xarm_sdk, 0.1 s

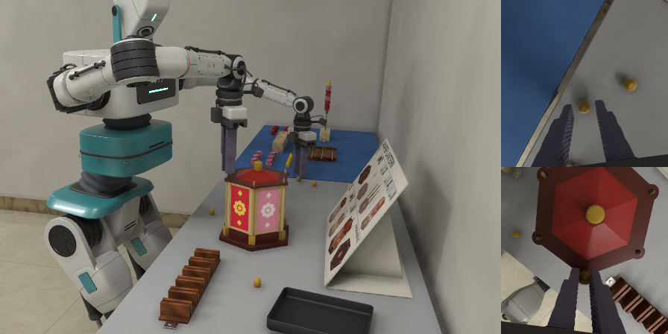R 399 -74 206, 0 0 -100, 70 -71 0, 16. L 441 514 36, 0 0 -100, 75 -66 0, 32. Base. Camera 869 -1168 559, -33 90 -28, 93 36 3
right.set_servo_cartesian([398.9, -73.9, 206.3, 179.9, 0.0, 44.5])
right.set_gripper_position(103)
left.set_servo_cartesian([441.2, 513.9, 36.5, -179.8, 0.0, 48.3])
left.set_gripper_position(209)
base.move(0.0, 0.0, 0.0)

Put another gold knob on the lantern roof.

right.set_servo_cartesian([399.1, -73.7, 193.5, 180.0, 0.0, 44.5])
right.set_gripper_position(0)
left.set_servo_cartesian([440.5, 513.3, 20.7, -179.9, 0.0, 48.3])
base.move(-0.2, 0.0, 0.0)
